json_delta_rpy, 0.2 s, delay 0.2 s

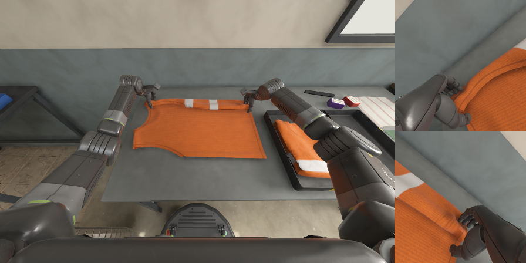R 670 -290 35, 1 0 -100, 100 0 1, 56, tips 15 11 124, 21 82 125, 4 82 125, -12 83 122, -27 85 110. L 706 269 35, 1 0 -100, -100 0 -1, 56, tips 15 -11 124, 21 -82 126, 4 -83 126, -12 -83 122, -27 -85 109. Base. Head 0 50. Camera 96 0 560, 60 0 -80, 0 -100 0

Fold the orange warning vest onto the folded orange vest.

{}
